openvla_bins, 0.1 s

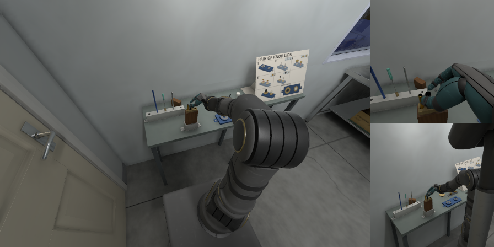R 31 -100 703, -71 29 64, 23 -77 60, 7, tips 12 25 104, 12 56 106, 5 34 58. Camera 1450, 0 -64 -77

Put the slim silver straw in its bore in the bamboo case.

121 118 130 128 125 124 32 128 128 128 128 128 128 129 127 129
